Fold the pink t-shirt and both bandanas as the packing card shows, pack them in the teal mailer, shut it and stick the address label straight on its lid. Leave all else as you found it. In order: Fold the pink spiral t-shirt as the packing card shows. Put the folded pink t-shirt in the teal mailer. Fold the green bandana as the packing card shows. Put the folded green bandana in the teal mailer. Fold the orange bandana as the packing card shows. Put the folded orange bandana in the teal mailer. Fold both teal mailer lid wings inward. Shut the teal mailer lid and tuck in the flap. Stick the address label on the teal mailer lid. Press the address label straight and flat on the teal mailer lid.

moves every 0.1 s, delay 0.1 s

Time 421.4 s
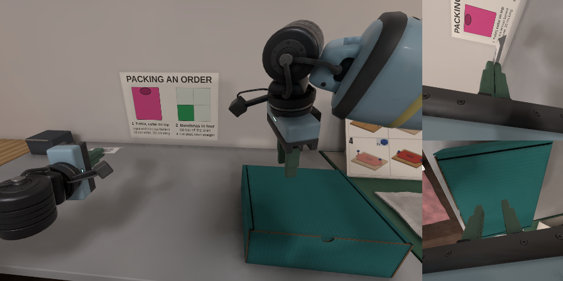C524 R539551330517597517499483599030e591520281 L428557357495510599501599490000e370542256 E500524

B493465505
B493467506
B494468505
B494469505
B494471504
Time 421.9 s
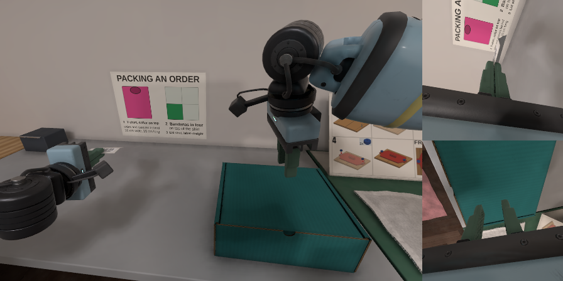C524 R539551330517597517499483599030e591520281 L428557357495510599501599490000e370542256 E500524

B494472504
B494474504
B495475504
B495477504
B495478504
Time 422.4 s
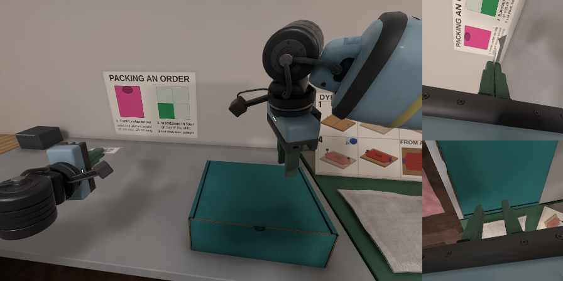C524 R539551330517597517499483599030e591520281 L428557357495510599501599490000e370542256 E500524

B496480503
B496481502
B497483502
B497485503
B497487502
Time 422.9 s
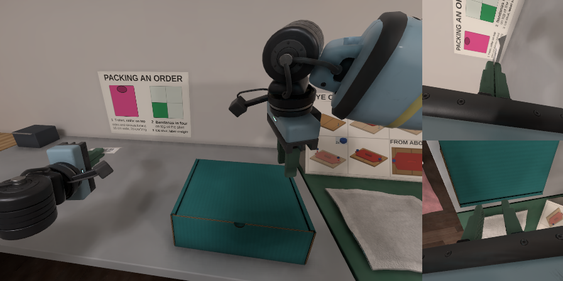C524 R539551330517597517499483599030e591520281 L428557357495510599501599490000e370542256 E500524

B497489502
B498491501
B499493501
B499495501
B499497501
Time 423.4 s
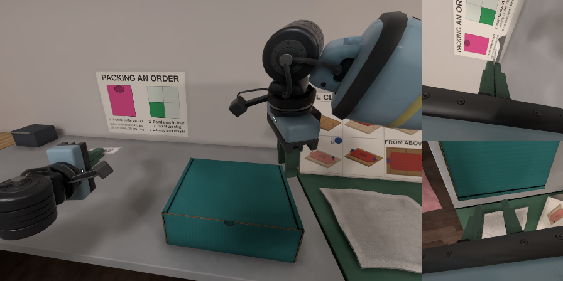C524 R539551330517597517499483599030e591520281 L428557357495510599501599490000e370542256 E500524

hold
hold
hold
hold
hold
R499500501500503501500 L507500498
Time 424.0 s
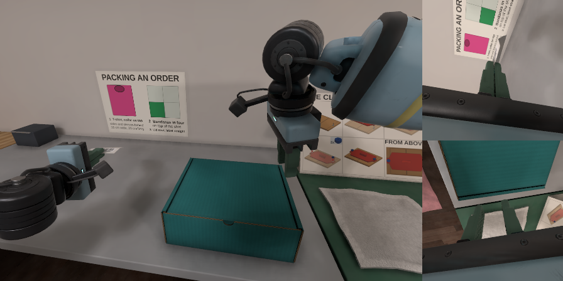C524 R539551330517597517499483599030e591520281 L428557357495510599501599490000e370542256 E500524

R497500503501506502500 L514500496500501500500
R496501505501508502500 L520500495499502500500
R495501506502510502500 L523500495499503500500
R494501506502511503500 L526499494499503500500
R494500506502512504500 L529499493499503500500e513494514
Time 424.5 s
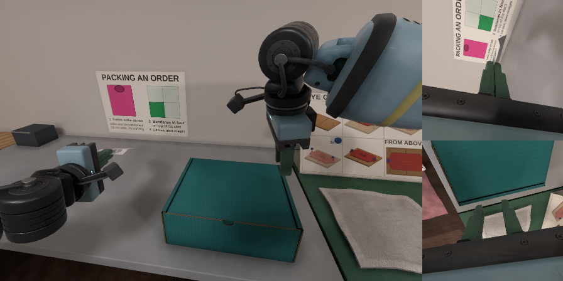C524 R537552332516597517513481597030e589520282 L437557355498511599500599489000e374542261 E500524

R494500507502513504500 L532499492499503500500e513493514
R493500507502514504500 L533499491499503500500e516496516
R492501508502515504500 L535500491499503500500e517497517
R492502509502516504500 L536500491499503500500e520496518
R492500509503516504500 L537498491499504500500e521494517
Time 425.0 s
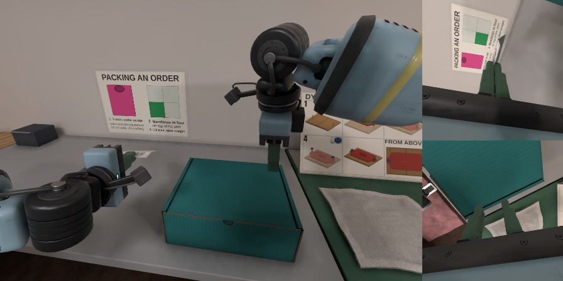C524 R533551336513598516539480590030e584520284 L455557350504513599500599487000e383539269 E500524

R492500508503517504500 L538499490499504500500e522495517
R491501509502517505500 L537500490499503500500e523495517
R491502510502518505500 L537500490498503500500
R491501510503518505500 L536499491499503500500
R491501510503518505500 L535499491499503500500
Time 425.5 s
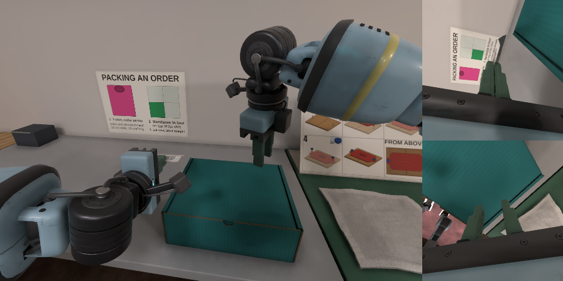C524 R529552341510598516568481571030e579520285 L475557345510516598499599484000e396537279 E500524

R491500510503518505500 L534499492499503500500e526495513
R491501510503518505500 L532500492499503501500
R491500509503518504500 L529500492
R491500509503517504500 L526499493500502500500
R492500510503517505500 L523499494
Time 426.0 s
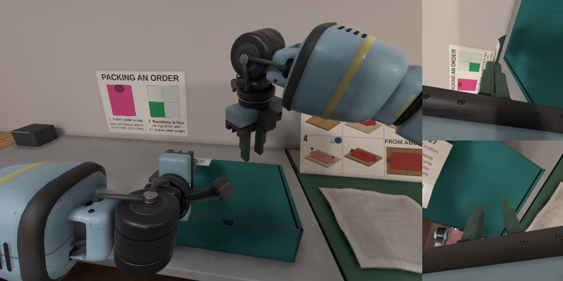C524 R524552346507598519589485543030e573521286 L492556341514517598497599483000e409536285 E500524

R492501510502517505500 L520500495
R492501509502516504500 L518501496e518497505
R492501508503515504500 L516502497
R493500508503514504500 L515503498
R494500508502514504500 L515505498
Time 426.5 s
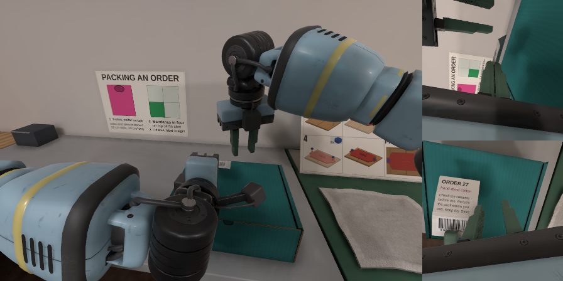C524 R519552351505598521599492514030e567521287 L503557339515517597497599483000e419536288 E500524

R494501507502513503500 L513505498
R494501506502511503500 L512506498
R495500506501510503500 L511506498
R496500505501509503500 L510505499
R496501504501507502500 L508504500
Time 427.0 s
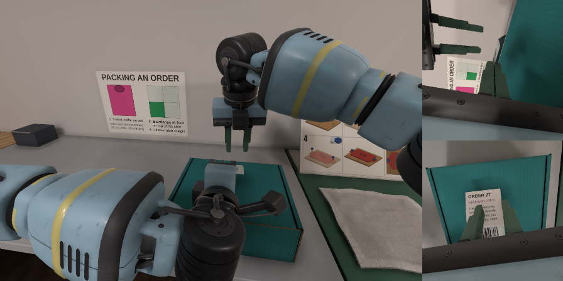C524 R516553355504597523600498492030e562522287 L509560338515517597497599483000e425538289 E500524

R497500504501506501500 L506503500
hold
hold
L500500500
L500500500499500500500
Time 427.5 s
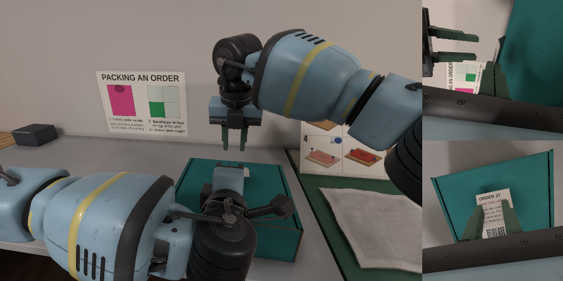C524 R515553356504597524599500485030e560522287 L511560338515517597497599483000e427538290 E500524

hold
hold
R500504501 L500503500e499499500
R501508501500501500500 L499506500500501500500e498501500
R501512502 L500508500e499502500
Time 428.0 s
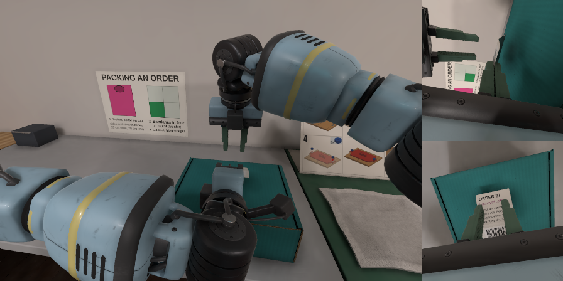C524 R515554356504597524599500485030e561523287 L511562338516518597497598483000e427538290 E500524

R501514503 L499509500
R501515503499500501500 L500509499
R502518503 L500512498
R502516504 L500510498
R501515503 L500510497
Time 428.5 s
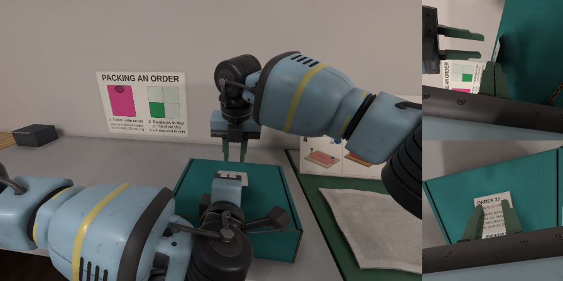C524 R516563358503597523599500484030e563527289 L511568337516518597497598483000e427542290 E500524

R501514502500501500500 L499507498
R501512501 L500505498
R500510500 L499503499
R500509500
R500508500
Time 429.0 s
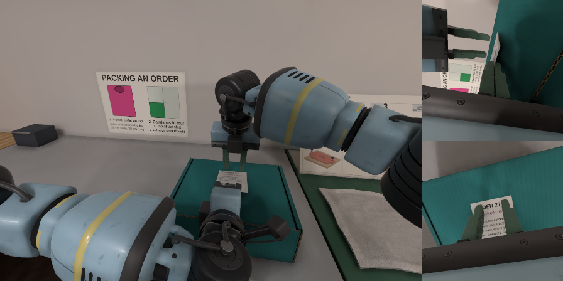C524 R516569359504597523599500483030e564531290 L511570336516518597497598483000e427544290 E500524

R500507500
R500506500
R500505500
R500505500
R500504500
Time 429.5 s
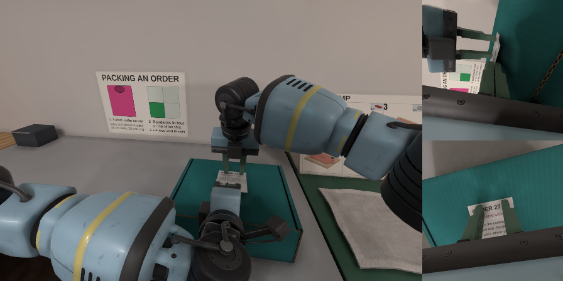C524 R516572359504597523599500483030e565532290 L511570336516518597497598483000e427544290 E500524

hold
hold
L500500500500500500510
L500500500500500500508
hold
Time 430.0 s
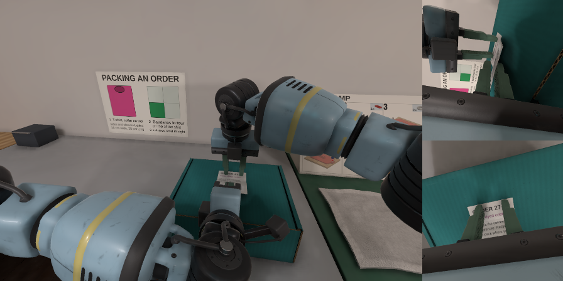C524 R516573359504597523599500483030e565532290 L511570336516518597497598483006e427544290 E500524

hold
L500500500500500500508
hold
L500499500
hold
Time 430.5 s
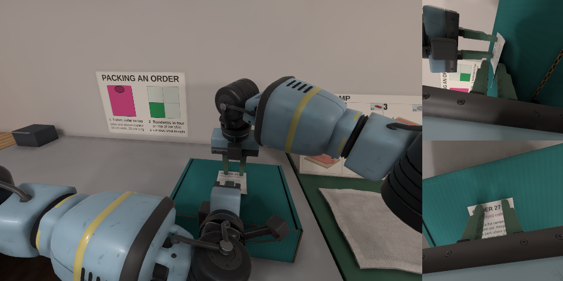C524 R516573359504597523599500483030e565532290 L511570336516518597497598483014e427543290 E500524

hold
L500500497
L499500494
L499500489
L498499486e500497500
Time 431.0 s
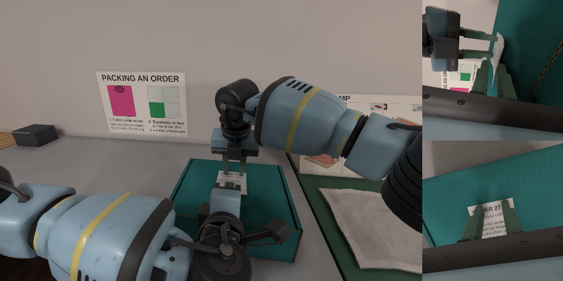C524 R516573359504597523599500483030e565532290 L510570334516518597497598483014e427544290 E500524

L498499483e501496500
L498499484
L498499487
L498500490
L499500494
